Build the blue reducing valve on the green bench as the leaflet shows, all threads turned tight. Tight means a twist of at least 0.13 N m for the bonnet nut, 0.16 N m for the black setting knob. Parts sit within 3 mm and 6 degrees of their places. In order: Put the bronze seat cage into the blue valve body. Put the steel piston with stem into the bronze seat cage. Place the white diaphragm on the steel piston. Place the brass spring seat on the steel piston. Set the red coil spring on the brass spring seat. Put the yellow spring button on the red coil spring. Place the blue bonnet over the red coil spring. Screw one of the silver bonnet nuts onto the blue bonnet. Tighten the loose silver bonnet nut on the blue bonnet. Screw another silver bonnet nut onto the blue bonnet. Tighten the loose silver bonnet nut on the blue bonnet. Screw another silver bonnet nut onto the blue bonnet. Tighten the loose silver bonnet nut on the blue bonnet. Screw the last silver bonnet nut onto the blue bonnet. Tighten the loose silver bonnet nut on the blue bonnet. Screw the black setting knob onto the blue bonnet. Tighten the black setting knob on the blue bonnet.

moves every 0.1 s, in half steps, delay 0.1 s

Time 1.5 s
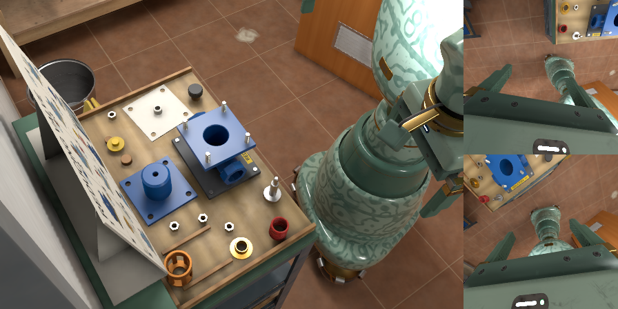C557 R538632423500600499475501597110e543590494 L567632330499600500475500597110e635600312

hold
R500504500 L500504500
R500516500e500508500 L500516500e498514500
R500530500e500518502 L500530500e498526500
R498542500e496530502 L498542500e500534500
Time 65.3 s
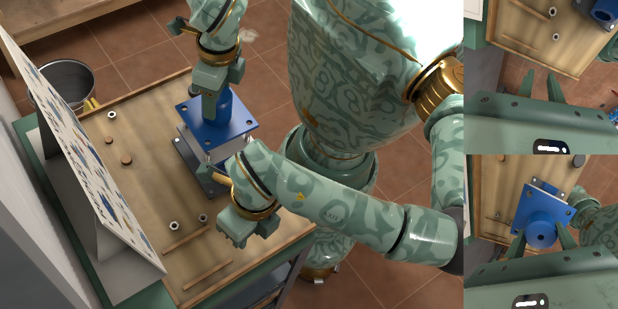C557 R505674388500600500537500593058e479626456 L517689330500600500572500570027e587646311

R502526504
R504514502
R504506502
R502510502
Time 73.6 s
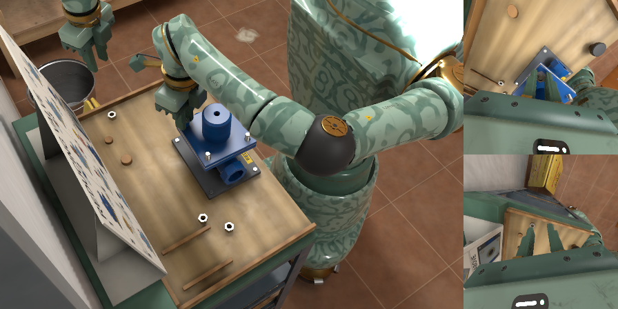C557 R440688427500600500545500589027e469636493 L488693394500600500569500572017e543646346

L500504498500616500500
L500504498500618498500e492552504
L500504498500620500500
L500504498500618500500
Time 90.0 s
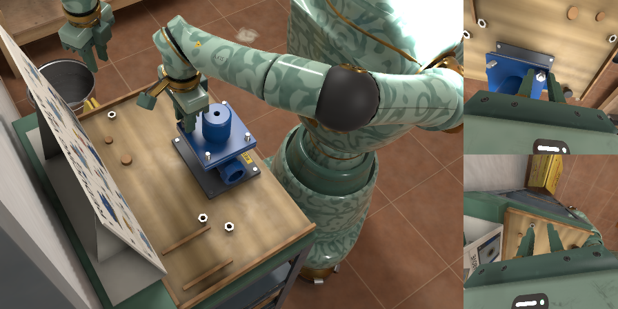C557 R440688427500600500545500589027e469636493 L488693393500600500427500569017e547624353

L502500500500480500500
hold
L502500498500508500500
L502500498500548500500
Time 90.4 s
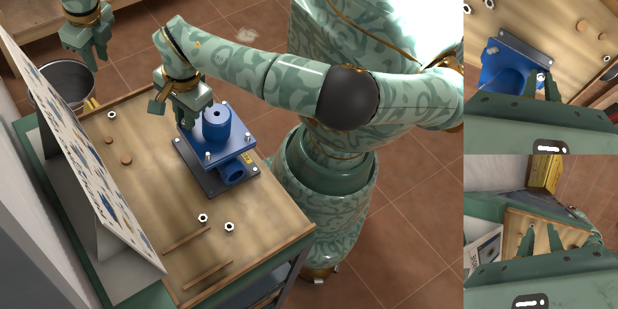C557 R440688427500600500545500589027e469636493 L488693393500600500426500568017e547624353

L502500498500590500500
L502500498500608500500
L502500498500612500500
L502500498500610500500
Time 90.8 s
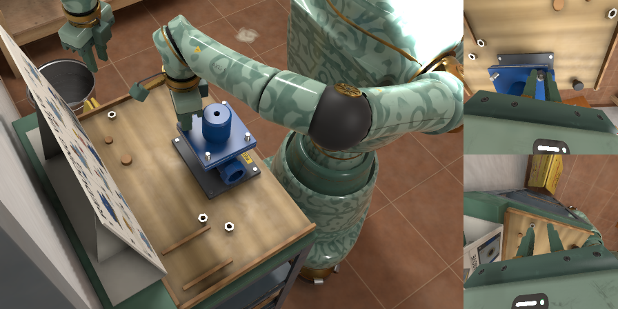C557 R440688427500600500545500589027e469636493 L488693393500600500493500600017e546632349

L502500498500612500500
L502500498500610500500
L502500498500610500500
L502500498500612498500
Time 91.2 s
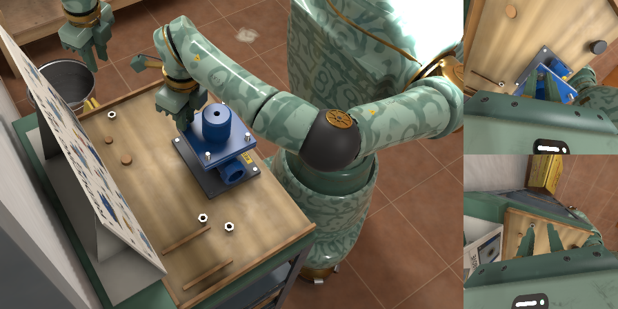C557 R440688427500600500545500589027e469636493 L488693393499600500571500571017e544641346

L502500498498612498500
L502500500500610500500
L502502500500610500500
L502502500500612500500e492548504
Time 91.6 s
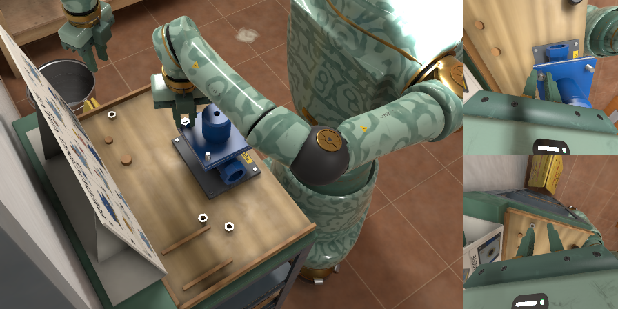C557 R440688427500600500545500589027e469636493 L488693393500600500600500494017e542650346

L502502498500612500500
L502502498500610500500
L502502498500612500500
L502502498500610500500e496522506
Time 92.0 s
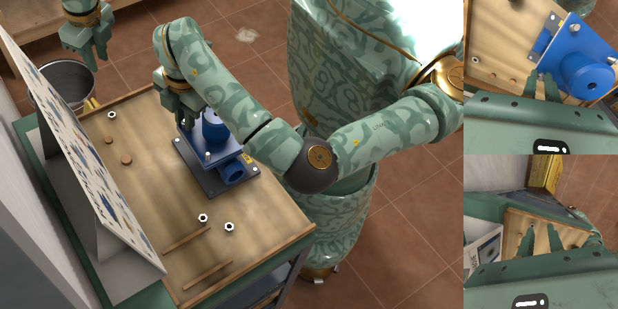C557 R440688427500600500545500589027e469636493 L488693393500600500561501421017e541660347

L502502498498610500500e498510504
L502502498498610500500e498506502
L502502498498612498500e500500500
L502502498498612498500e500498500
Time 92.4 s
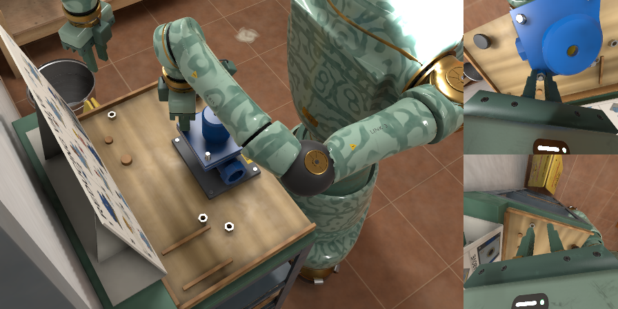C557 R440689427500600500545500589027e469636493 L488693393499600500480500402017e541661348

L502502498498610498500e500498500
L502502498498610498500e500502502
L502502498498612498500
L502502498500610500500
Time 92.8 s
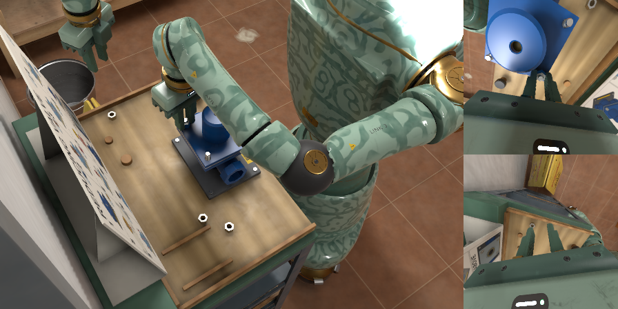C557 R440688427500600500545500589027e469636493 L488693393500600500409500459017e540663348

L500502498500604500511
L500502498500564500500
L502502500500522500500
L502498502
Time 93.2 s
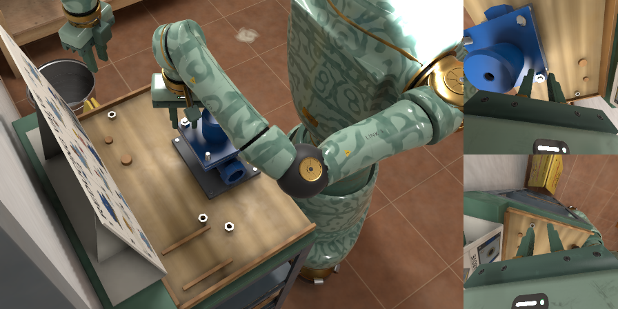C557 R440688427500600500545500589027e469636493 L488694393499600500400499498028e540667350

hold
hold
hold
L502500502500450500500
L502498502500400500500
